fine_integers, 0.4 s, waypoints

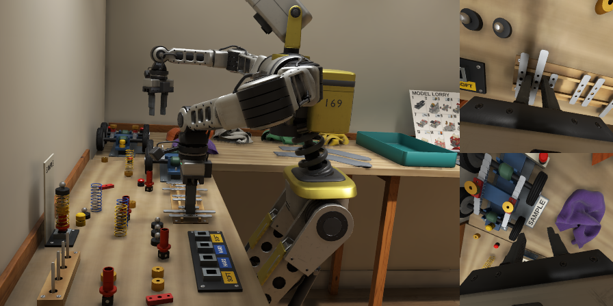R 430 -459 151, 0 0 -100, -68 -73 0, 44. L 291 243 22, -1 0 -100, 9 -100 0, 21. Base. Camera 291 1311 384, -8 -98 -21, -100 6 7
42972,-45945,15061,-29196,11491,0,4413,29121,24312,2199,-31355,-1443,104,2123,0,0,0

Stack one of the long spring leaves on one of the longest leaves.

43047,-45938,15076,-29197,11491,1,4413,29121,24312,2399,-31419,-1465,-4,23,-3,0,1
